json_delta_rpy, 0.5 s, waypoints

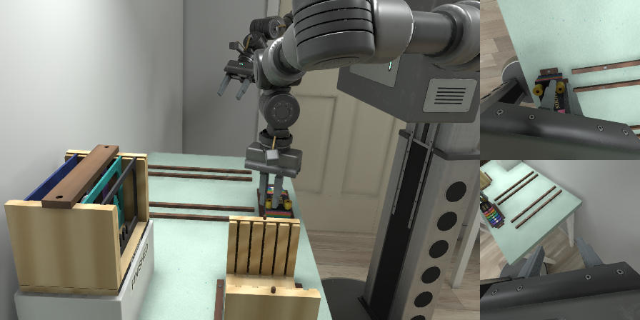R 415 -366 167, 50 50 -71, 71 -71 1, 63. L 419 163 50, 0 0 -100, 83 -56 0, 17. Camera 662 876 441, -22 -90 -37, -98 21 6

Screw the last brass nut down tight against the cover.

{"right": {"position": {"x": 0.3, "y": 0.0, "z": -0.1}}, "left": {"position": {"x": 0.3, "y": -0.3, "z": 0.3}, "rotation": {"roll": -0.2, "pitch": -0.2, "yaw": -34.1}, "grip": 0.09}}
